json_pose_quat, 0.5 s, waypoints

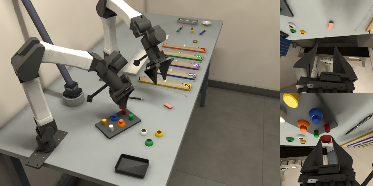R 276 -35 73, 42 33 -84, -60 80 1, 33. L 396 113 132, 54 -30 -79, 49 87 1, 52. Camera 698 -885 809, -30 76 -58, 94 35 -3
{"right": {"position": [0.276, -0.035, 0.073], "rotation": [0.263, -0.304, 0.911, 0.093], "gripper": 0.033}, "left": {"position": [0.396, 0.113, 0.132], "rotation": [0.315, 0.243, 0.914, -0.079], "gripper": 0.052}}

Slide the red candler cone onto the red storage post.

{"right": {"position": [0.275, -0.026, 0.063], "rotation": [0.262, -0.301, 0.912, 0.091], "gripper": 0.030}}
